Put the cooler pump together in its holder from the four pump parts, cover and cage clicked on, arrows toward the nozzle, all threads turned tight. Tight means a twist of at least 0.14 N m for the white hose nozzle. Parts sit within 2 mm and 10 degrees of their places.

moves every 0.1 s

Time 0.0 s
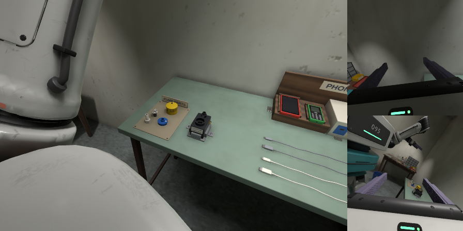C540 R571561274413507549543463582128e596584180 L425510381518507598598501482128e484481313 E550539

hold
E491501
E469503
E437506
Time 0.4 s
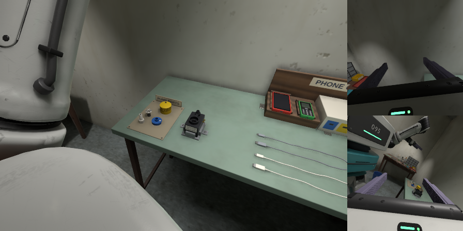C540 R569561277411507545540463584128e598584184 L419510378514507599599501486128e481481313 E548539

E404509
E377511
E361513
E358513
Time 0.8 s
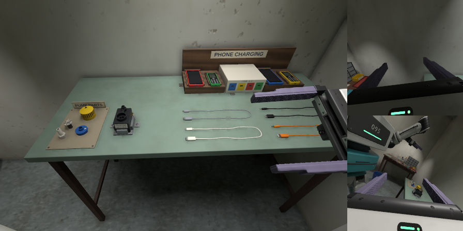C543 R534560308401507492490463592128e607583244 L353508316460507592592501540128e440480292 E516542

E369512
E392510
E425507
hold
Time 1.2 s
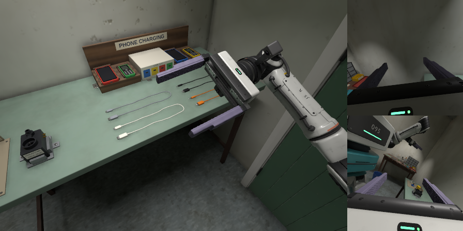C545 R497559317414507449451463579128e590583291 L331508245424507565565501576128e419479261 E490545

hold
hold
hold
hold
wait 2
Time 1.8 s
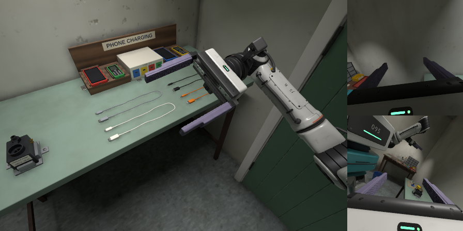C545 R493559317416507446448463577128e588582294 L330508239422507562563501578128e418479259 E488545

B500500502
B502500507
B504500515
B506500524
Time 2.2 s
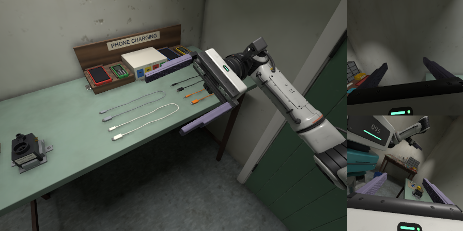C545 R493559317416507446448463577128e588582294 L330508239422507562563501578128e418479259 E488545

R499500500 B508500532
L500500499 B510500540
L500500499 B511501548
L499500499 B513501555
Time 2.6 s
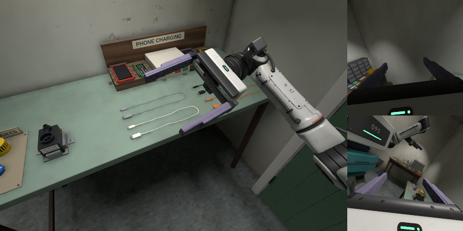C546 R493559317416507446448463577128e588582294 L330507239422507562563501578128e418479258 E488545

B514501560
B516501566
B517501571
R499500500 L500501499 B518501575
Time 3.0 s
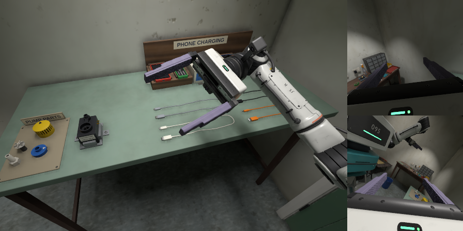C545 R493559317416507446448463577128e588582294 L330507239422507562563501578128e418479258 E488545

B518501578
B519501580
B520502581
R500500500500500500500 L499500500 B520502582
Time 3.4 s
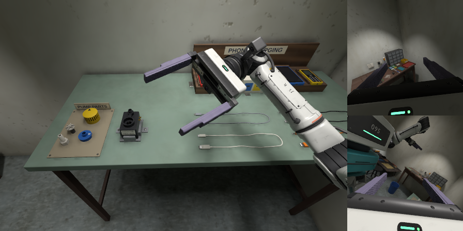C545 R493559316416507446448463577128e590582290 L330508238422507563563501578128e419478259 E488545

R499500500 B519502582
B519501580
B519501578
B518501575
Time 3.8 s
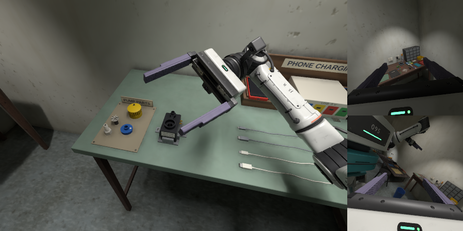C546 R493559316416507446447463577128e590582291 L330508238422507563563501578128e419478259 E488545

B517501571
B515501565
R501500500 B514501560
L500500501 B513501554
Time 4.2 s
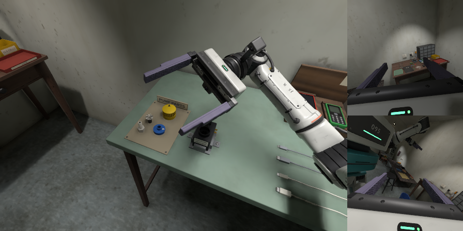C545 R493559316416507446447463577128e589582292 L330508238422507563563501578128e418478259 E488545

L500500501 B512501548
B510500540
B507500532
R501500500 B505500524
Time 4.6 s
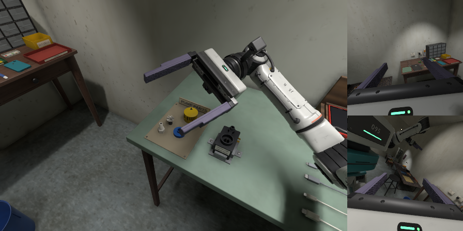C546 R493559316416507446447463577128e588582293 L330508239422507562563501578128e418479259 E488545

L500500500 B504500515
R501500500 L500500502 B502500507
hold
hold
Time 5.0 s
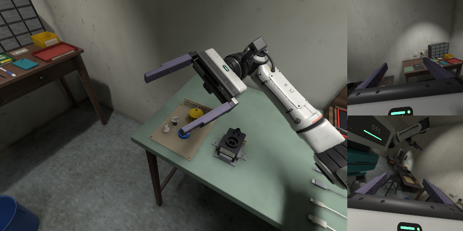C546 R493559316416507446448463577128e588582294 L330508239422507562563501578128e418479259 E488545

hold
hold
R500508508503501496500
R499517517508502492500
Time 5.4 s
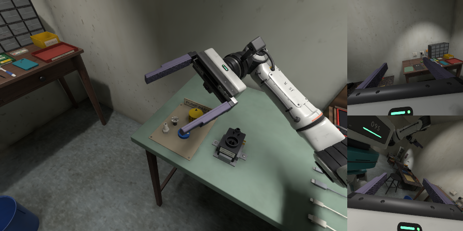C545 R493561319416512447447463576128e588582295 L330508239422507562563501578128e418479259 E488545

R499527526516503484500
R498534532523505475460
R499537534529507469500
R499538534533508467460
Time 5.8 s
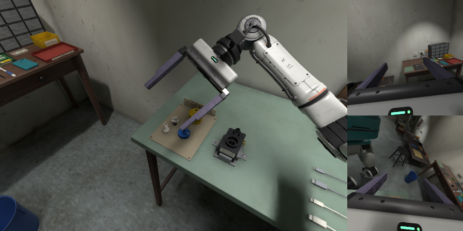C545 R493574330424552462439460568128e587570302 L330508239422507562562501578128e418479259 E488545

R499537534534508466500
R499538533534508466460
R499540532533508468460
R500540530531507472460
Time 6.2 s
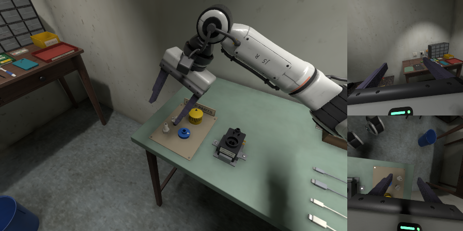C545 R493593346465593511424465555088e581559309 L330508239422507562562501578128e418479259 E488545

R500535524523506480460
R500529516515504487460
R500518508508502494500
R500508502503500498500
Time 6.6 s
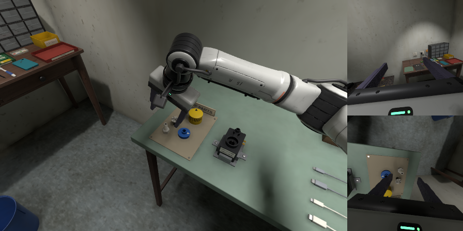C545 R493603352482593531421468553084e575559310 L330508239422507562562501578128e418479259 E488545

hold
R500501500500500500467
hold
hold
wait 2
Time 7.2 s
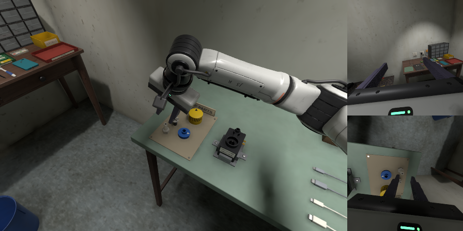C545 R493604352482593531421468552040e575559310 L330508239422507562563501578128e418479259 E488545

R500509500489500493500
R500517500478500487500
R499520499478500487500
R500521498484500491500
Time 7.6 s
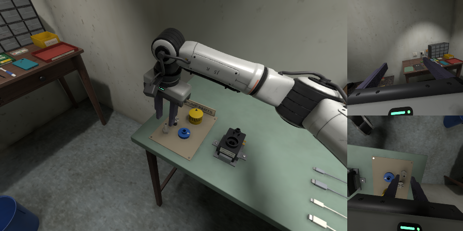C546 R493610352496600507418492557040e561556313 L330508239422507562562501578128e418479259 E488545

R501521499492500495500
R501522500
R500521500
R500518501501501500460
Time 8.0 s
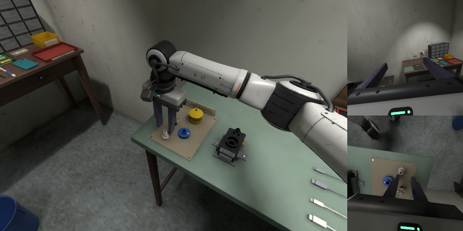C545 R493618352500600500418500557040e556559312 L330508239422507562563501578128e418479259 E488545

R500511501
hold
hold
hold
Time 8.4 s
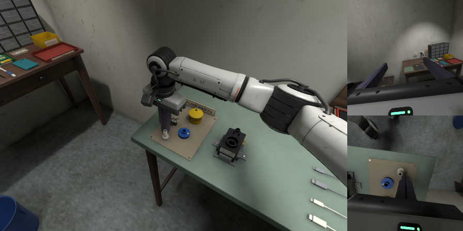C545 R493622352500600500419500558000e556560312 L330508239422507562563501578128e418479259 E488545

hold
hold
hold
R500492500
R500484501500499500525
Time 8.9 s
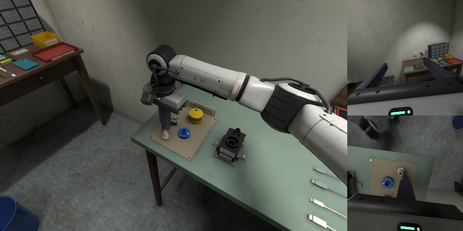C545 R493620352500600500418500558000e556559312 L330508239422507562563501578128e418479259 E488545

R500477501e499492502
R500475499499500500540e499493501
R500477496500501500500e501492502
R500482491500502500500
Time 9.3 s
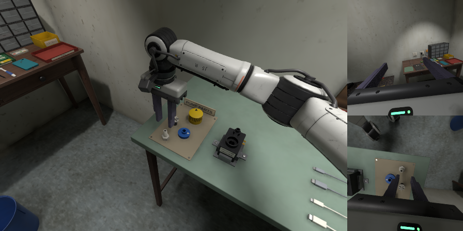C545 R493610351500600500419500558040e556556313 L330508239422507562563501578128e418479259 E488545

R500490485500503500500
R500496482500503500500e508499500
R500500485499502500500e506496501
R500501492e504495501
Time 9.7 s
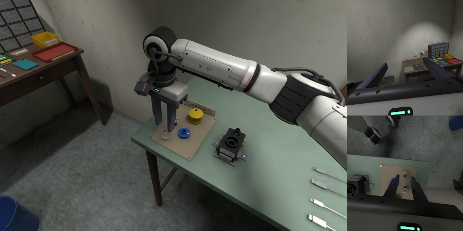C545 R492608345500600500421500561040e559555313 L330508239422507562563501578128e418479259 E488545

hold
hold
hold
R499510499
R500519500
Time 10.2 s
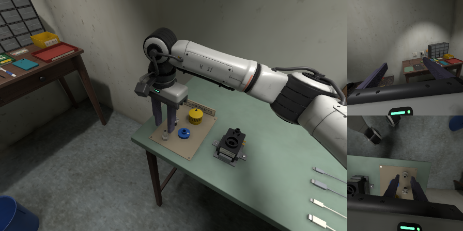C545 R492610344500600500421500561040e560555313 L330508239422507562563501578128e418479259 E488545

R500523500
R500522500
R500520500
R500518501
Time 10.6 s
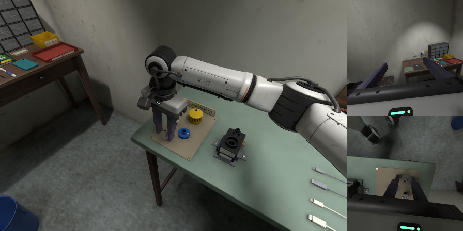C545 R492619344500600500421500561040e560559312 L330508239422507562563501578128e418479259 E488545

R500511500
hold
hold
R500500500500501500460
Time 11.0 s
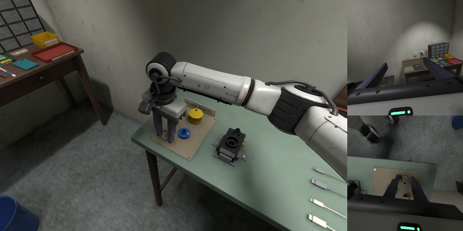C545 R492622344500600500421500561040e560560312 L330508239422507562563501578128e418479259 E488545

hold
hold
hold
hold
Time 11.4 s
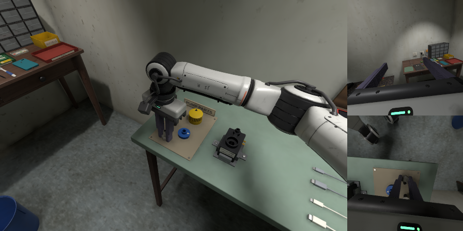C545 R492622344500600500421500562022e560560312 L330508239422507562563501578128e418479259 E488545

hold
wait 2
R507492499500497500500
R516483499500493500500
R530477498500486500500
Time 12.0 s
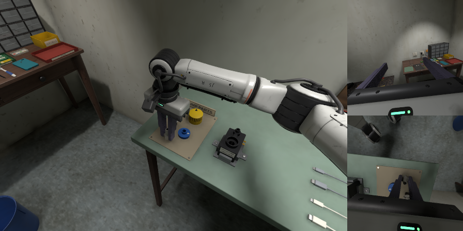C545 R494620344500600500419500559022e564559312 L330508239422507562563501578128e418479259 E488545

R543476496500478500500
R552477495500469500500
R556477495499463499500
R558478495499460499500
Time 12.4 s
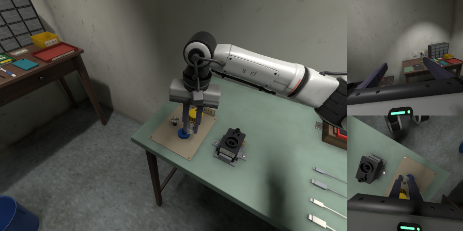C545 R516608342499600501402499518022e584554309 L330508239422507562563501578128e418479259 E488545

R559481495499460499500
R559484495499464499500
R555487495499469499500
R545495496500478499500
